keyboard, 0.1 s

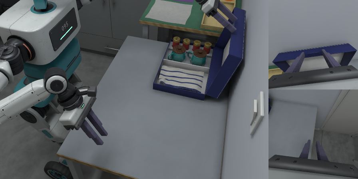R -121 725 476, 40 91 -13, -31 0 -95, 26. L 436 624 1001, 77 58 -26, -32 0 -95, 80. Base. Camera 945, -1 72 69, 100 1 0

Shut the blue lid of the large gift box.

-
